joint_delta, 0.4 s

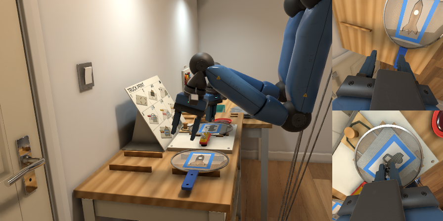R joints -12 1 115 -7 -110 45, 448 -166 80, 13 -9 -99, -59 -81 0, 14. L joints 10 3 125 0 -112 -100, 470 282 151, 29 5 -96, -96 2 -29, 54. Torso joints 740. Base. Camera 257 1170 443, 28 -93 -23, -96 -27 -6

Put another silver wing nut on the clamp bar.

R359533477497509453487 L500500500501500500500 B500500500
